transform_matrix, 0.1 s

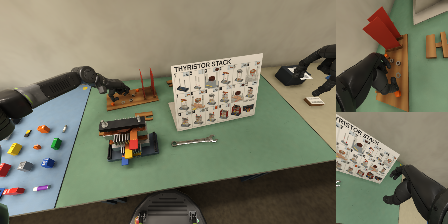R 406 -405 316, 0 0 -100, 100 0 0, 62, tips 15 8 124, 23 85 125, 6 85 126, -10 41 66, -21 39 59. L 610 252 42, 1 0 -100, -70 71 0, 17, tips 17 -25 106, 17 -69 107, 6 -43 74, -10 -40 66, -21 -39 60. Base. Head 0 48. Camera 103 -1 564, 62 0 -79, 0 -100 0
right matrix: -0.002 1.000 0.002 0.406 1.000 0.002 0.002 -0.405 0.002 0.002 -1.000 0.316; gripper: 0.062; thumb: 0.015 0.008 0.124; index: 0.023 0.085 0.125; middle: 0.006 0.085 0.126; ring: -0.010 0.041 0.066; little: -0.021 0.039 0.059
left matrix: -0.714 -0.700 0.006 0.610 -0.700 0.714 0.002 0.252 -0.006 -0.002 -1.000 0.042; gripper: 0.017; thumb: 0.017 -0.025 0.106; index: 0.017 -0.069 0.107; middle: 0.006 -0.043 0.074; ring: -0.010 -0.040 0.066; little: -0.021 -0.039 0.060
base: 0.000 0.000 0.000
head: 0.000 0.837

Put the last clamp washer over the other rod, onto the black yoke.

right gripper: 0.063; ring: -0.010 0.041 0.065; little: -0.021 0.039 0.058
left matrix: -0.708 -0.706 0.004 0.609 -0.706 0.708 -0.006 0.252 0.001 -0.007 -1.000 0.019; thumb: 0.017 -0.024 0.106; index: 0.017 -0.069 0.108; ring: -0.010 -0.041 0.066
head: 0.002 0.837
